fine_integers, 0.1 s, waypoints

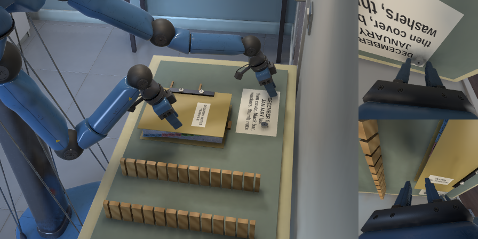R 478 2 159, 37 20 -91, -47 88 0, 36. L 774 351 37, 40 7 -91, -19 98 -1, 38. Base. Camera 792 -1097 1214, -19 71 -68, 98 21 -6
47849,156,15856,-6615,26315,1469,3624,77416,35087,3682,-2620,27084,475,3827,0,0,0

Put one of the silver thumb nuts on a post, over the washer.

47829,136,15786,-6554,26329,1615,3624,77416,35087,3082,-2606,27188,562,27,13,26,5
